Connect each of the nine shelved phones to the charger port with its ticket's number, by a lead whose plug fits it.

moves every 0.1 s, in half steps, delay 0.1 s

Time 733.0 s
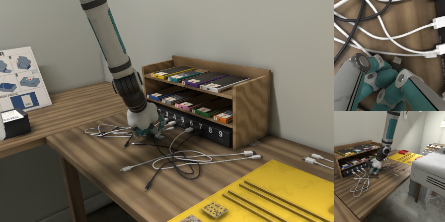C520 R478611505517586549591505460012t500493638i479507591m513518648r513502616l510491615e437463450

Rt500507495
Rt500507496m500497500
hold
Rt500505498
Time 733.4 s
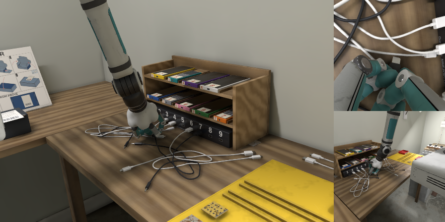C520 R478611505517586549591505460010t500497635i479507591m513518649r513502616l510491615e437463450

hold
hold
hold
hold
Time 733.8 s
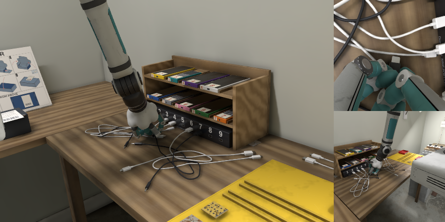C520 R478611505517586549591505460009t500498637i479507591m514517649r513502616l510491615e437463450

R499498497
R499494497
R501490498
R501486498t500500499r499496496l502504496
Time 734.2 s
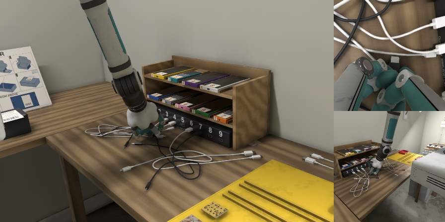C520 R478610505517586549591505460008t500498636i479507591m514517649r513503616l510491615e436462450

R499486497
R497490498
R498494499
Rt500501500
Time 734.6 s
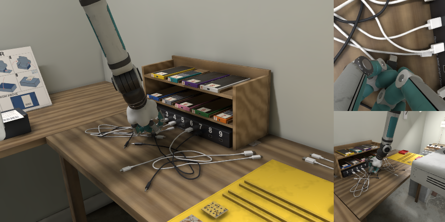C520 R478608505517586549591505460008t500497636i479507591m513516648r513503616l510491615e436461449

hold
hold
R499484497t500501500
R499472497
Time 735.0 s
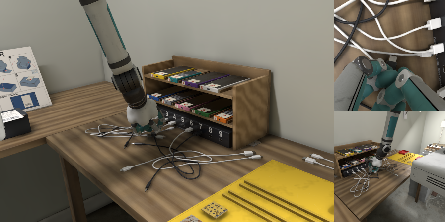C520 R478608505517586549591505460008t500497637i479507591m513516648r513503616l510491615e436461449

R498476495497500496500t500501500
R497488494495500493500t500501500
R496494495491498488500t500501500
R497494494486496483500t500501500
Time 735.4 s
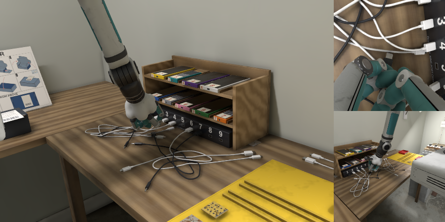C520 R478604504520586547592501460009t500497638i479507591m513516648r513503616l510491615e433458448

R497494494485494485500t500501500
R497494494485494489500t500501500
R498494492485494494500t500501501
R496492491487496495500t500501500
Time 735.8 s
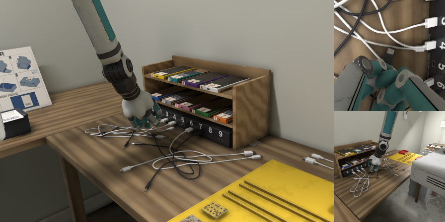C520 R478603503527589537593487465009t500496639i479507591m513516648r513503616l510491615e428455450

R496490491488496498500t500501499
R496490491487496499500t500499500
R496490491488496498500t500500499
R495490488488496498500
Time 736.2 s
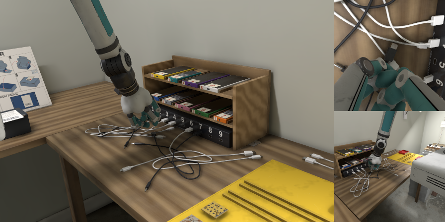C520 R477601501527592529594482470009t500496639i479507591m513516648r513503616l510491615e426453450

R496490486487496499500t500501499
R497490489488496500500t500501499
R496490491487496502500t500501499
R496490491487494502500t500501499
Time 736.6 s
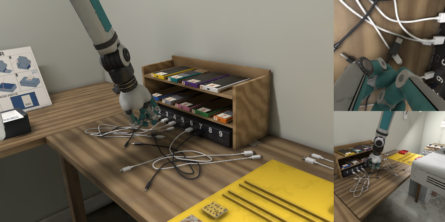C520 R476600499527594521594479475009t500496638i479507591m513516648r513503616l510491615e424452450

R496492491489494503500t500502499
R497490489491496504500
R498490487492498507500
R498490487492498510500t500501499
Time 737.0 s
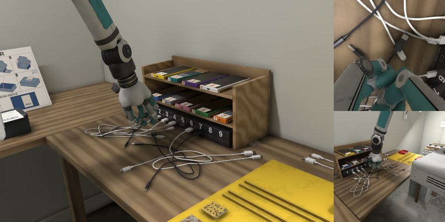C520 R476598497524596515596480479008t500497638i479507591m513516648r513503616l510491615e423451450

R498492487495498513500
R499492490500498516500
R498492492506498517500t500501500
R498494492510498519500
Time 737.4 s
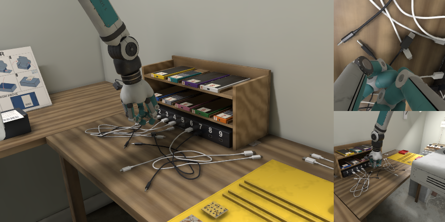C520 R475597495513598513598489481009t500497638i479507591m513516648r513503616l510491615e424451448

R499494493513498521500t500501500
R499494493516498520500t500501500
R500494491515500515500t500501500
R498496492513500510500t500500501
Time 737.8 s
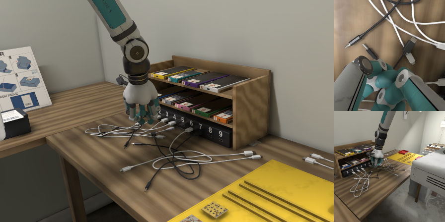C520 R474596494498597524598507482009t500496640i479507591m513516648r513503616l510491615e429451443

Rt500501500
R499498497
Rt500499500
Rt500499500
Rt500500494i512496528m490488487r487500516l482497520
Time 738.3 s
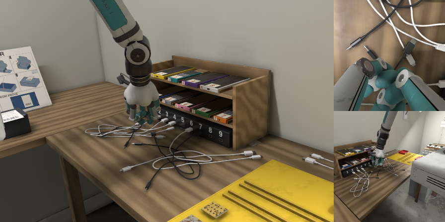C520 R474595494496596527598509482009t500496641i479507591m513516648r513503616l510491615e430452442

Rt500496492i563479561m494493488r484504515l417481535
Rt500492495i625459540m497498489r484507512l382471512
Rt500496492m504504495r488509504l390473507
Rt500504489m502502492r490508502l394479496
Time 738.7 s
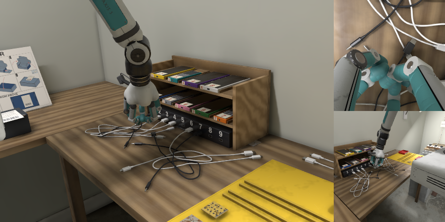C520 R474596494496596527598509482012t500482640i551482654m509513639r498507631l455476653e430452442

Rt500493496i531491484m504506495r491510502l464495481
Rt500489498i513496491m505508497r491509501l486500490
Rt500489498i510497491m507509499r492510500l494500495
Rt500492500r494507500
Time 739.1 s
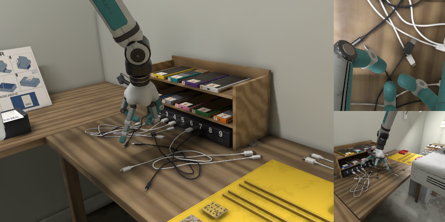C520 R474596494496596527598509482030t500476632i607465634m513519632r487518633l389464631e430452442

hold
Ri504499496
Rt500499500i504499496
hold
hold
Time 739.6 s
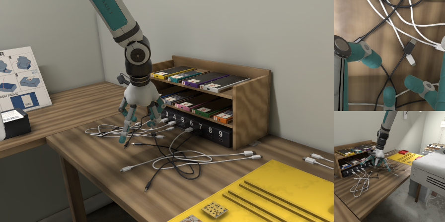C520 R474596494496596527598509482043t500470633i609465633m518524633r483524633l388464630e430452442

Ri505498495r505493503l496499496
Ri494502505r504495503l505502504
Ri492503506r503496504l518506514
Ri481506513r499501505l519506514
Ri478507513r498503505l521507513
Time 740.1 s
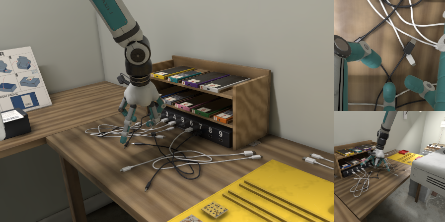C520 R474596494496596527598509482040t500470633i601467639m518524633r486519637l396467637e430452442

Ri478507511r497504505l523507511
Ri477508509r497505505l523507509
Ri476508507r497505505l524508507
Ri476508505r497504504l524508505
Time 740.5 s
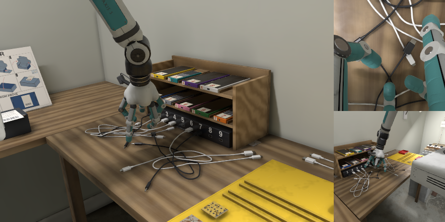C520 R474596494496596527598509482045t500470633i569478655m518524633r482525644l426476651e430452442

Ri475508503l524508503
Ri475508501r499501501l519506501
Ri475508499l514504499
Ri475508497l510503498
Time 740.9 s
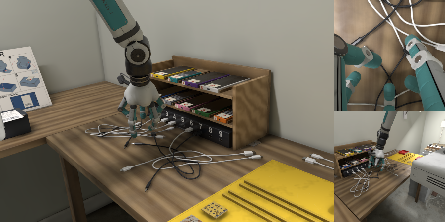C520 R474596494496596527598509482047t500470633i539487658m518524633r480528646l451484654e430452442

Ri476508495l508503498
Ri476508493l507503497
Ri477507491l507502497
Ri478507489l507502497
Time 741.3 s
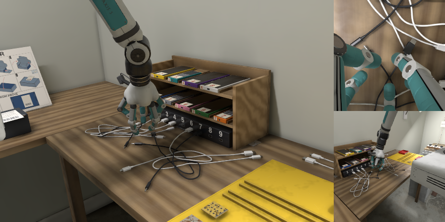C520 R474596494496596527598509482047t500470633i514496652m518524633r480528646l460487651e430452442

Ri483505490l506502496
Ri488504491
Ri492503493
Ri494502493
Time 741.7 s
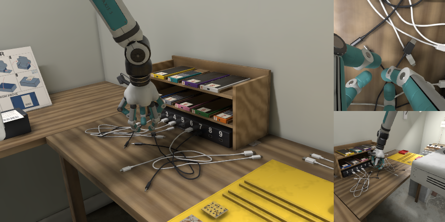C520 R474596494496596527598509482047t500470633i494502640m518524633r480528646l467489647e430452442

Ri495502493
Ri495501494
Ri496501493
Ri496501493
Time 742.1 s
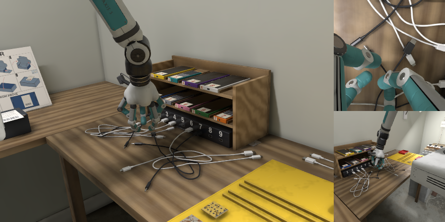C520 R474596494496596527598509482047t500470633i487504632m518524633r480528646l467489646e430452442

Ri496501493
Ri497501493
Ri497501493
Ri498501493
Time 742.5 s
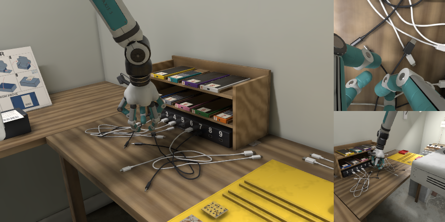C520 R474596494496596527598509482047t500470633i482506623m518524633r480528646l467489646e430452442

Ri498501493
Ri498501493
Ri499500492
Ri499500493
Ri499500493
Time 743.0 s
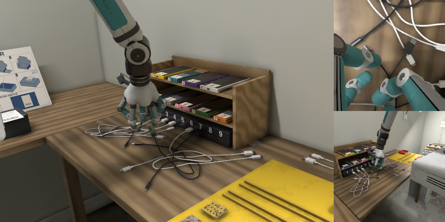C520 R474596494496596527598509482047t500470633i479507610m518524633r480528646l467489646e430452442

Ri500500492
Ri500500492
Ri500500492
Ri501500492
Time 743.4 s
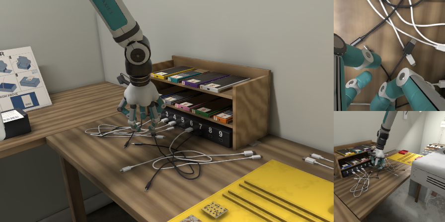C520 R474596494496596527598509482047t500470633i479507601m518524633r480528646l467489646e430452442

Ri501500492
hold
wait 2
Rr503495500l506502500
Rr506492501l510503502
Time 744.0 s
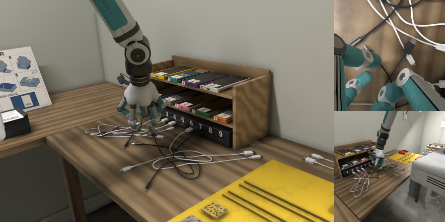C520 R474596494496596527598509482047t500470633i480507593m518524633r480528646l467489646e430452442

Rr511485493l518506494
Rr512483490l520506490
Rr512483489l520506489
Rr511485487l518506487
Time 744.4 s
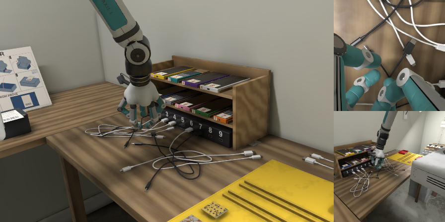C520 R474596494496596527598509482035t500470633i480507593m518524633r490514642l483495642e430452442

Rr510486486l517506486
Rr509485485l516507485
Rr506485484l514509484
Rr504485484l513510484
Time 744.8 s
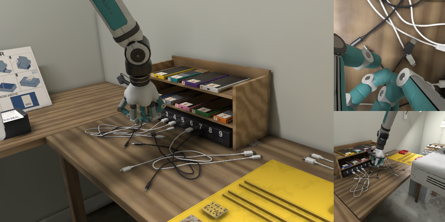C520 R474596494496596527598509482028t500470633i480507593m518524633r504505631l501494631e430452442

Rr503484484l511511484
Rr501484483l511512483
R501502498503500502500r500484483l510512483
R514516508510500506500r500484483l509513483
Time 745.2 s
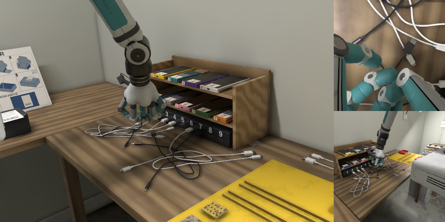C520 R474596494496596527598509482031t500470633i480507593m518524633r511502624l508492624e430452442

R529532518518500508500r499484483l509513483
R537540523525502509500r498484483l508514483
R536538522525502509500r498484483l508514483
R521520512515500506500
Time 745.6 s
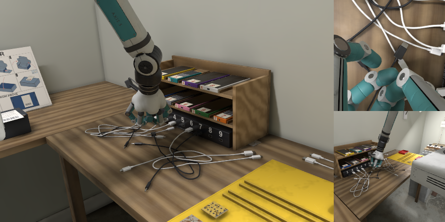C520 R479602498490592538597517483033t500470633i480507593m518524633r513501619l510491620e438459443

R506504501506500501500r497484483l507514483
hold
hold
Rr498487488l506512488
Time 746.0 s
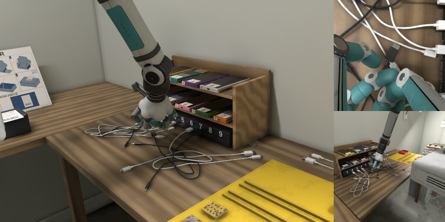C520 R482605500488589545597521485033t500470633i480507593m518524633r514501618l510491618e442463443

hold
hold
hold
Rm495494502
